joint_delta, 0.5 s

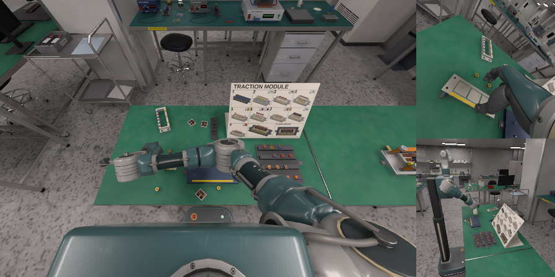R joints 47 -13 -94 88 11 -102 99, 363 256 80, 2 0 -100, 100 -6 2, 64, tips 15 9 125, 23 86 126, 6 89 125, -10 40 65, -22 40 59. Torso joints 785. Base. Head 0 60. Camera 119 0 689, 50 0 -87, 0 -100 0

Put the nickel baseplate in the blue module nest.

R446503507459441537481509t500494499i500505500m500502500r500500501l500500501 B500500500
